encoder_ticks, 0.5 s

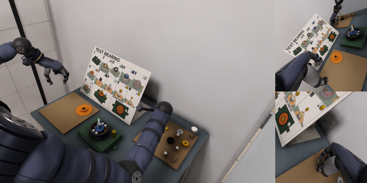R joints 33 27 -18 68 45 -60 -20, 648 -300 860, 0 0 -100, 92 38 0, 11, tips 15 28 124, 15 65 125, 6 44 74, -10 40 66, -21 39 59. L joints 32 51 -32 120 59 -74 7, 484 195 1014, 0 0 -100, -77 63 0, 47, tips 15 -16 125, 24 -78 126, 7 -78 125, -10 -40 66, -21 -39 59. Torso joints 780. Base. Camera 20 -510 1568, 70 37 -62, 51 -86 6
2424,2360,1839,2826,2557,1363,1820,11,15,28,124,15,65,125,6,44,74,-10,40,66,-21,39,59,2415,2627,1683,3417,2723,1203,2132,47,15,-16,125,24,-78,126,7,-78,125,-10,-40,66,-21,-39,59,780,0,0,2048

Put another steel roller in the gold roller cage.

2424,2360,1839,2826,2557,1363,1820,2,15,34,124,16,57,125,6,43,74,-10,40,66,-21,40,59,2414,2627,1683,3417,2723,1203,2132,47,15,-16,125,24,-77,126,7,-78,125,-10,-41,66,-21,-39,59,780,0,0,2048
